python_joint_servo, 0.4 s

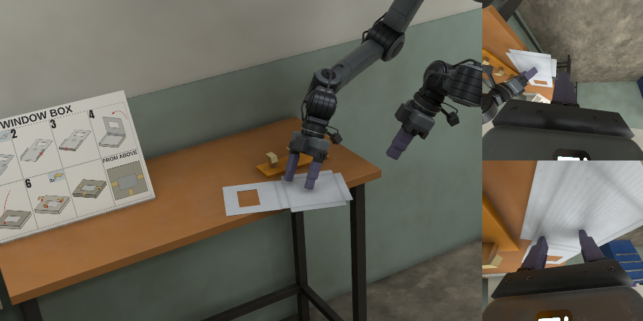R joints 17 21 -25 78 -32 -50 44, 585 -204 819, 48 12 -87, -25 97 0, 61. L joints 13 14 -33 110 -58 -72 69, 458 22 946, 47 -25 -85, 47 88 0, 0. Torso joints 523. Base. Camera 1454 1161 1709, -41 -79 -45, -86 50 -9
right.servo_j([0.303, 0.373, -0.432, 1.361, -0.564, -0.869, 0.760])
right.gripper.move(0.061)
left.servo_j([0.230, 0.253, -0.573, 1.922, -1.010, -1.261, 1.201])
left.gripper.move(0.000)
torso.move(0.523)
base.move(0.000, 0.000, 0.000)

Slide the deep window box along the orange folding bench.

right.servo_j([0.246, 0.413, -0.409, 1.429, -0.651, -0.833, 0.746])
left.servo_j([0.228, 0.253, -0.572, 1.924, -1.011, -1.263, 1.202])
left.gripper.move(0.001)
